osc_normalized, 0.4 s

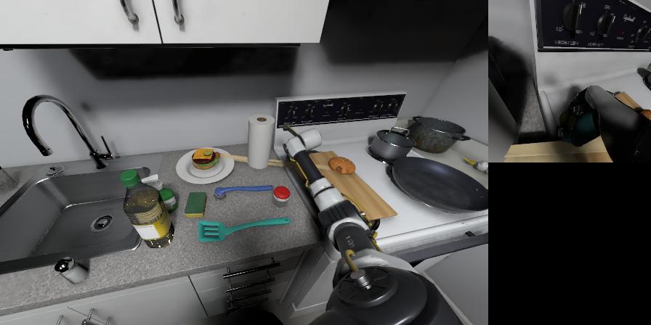R 547 -635 33, 35 14 -93, 41 -91 1, 27, tips 15 18 125, 15 75 126, 6 44 74, -10 40 66, -21 39 60. Base. Head -33 37. Camera 80 -53 551, 65 -43 -63, -54 -84 1

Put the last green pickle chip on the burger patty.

[0.000, -0.001, -0.017, 0.000, 0.000, 0.000, 0.48, 0.000, 0.015, 0.000, 0.000, -0.015, 0.000, 0.000, 0.000, 0.000, 0.000, 0.000, 0.000, 0.000, 0.000, 0.000, 0.000, 0.000, 0.000, 0.000, 0.000]
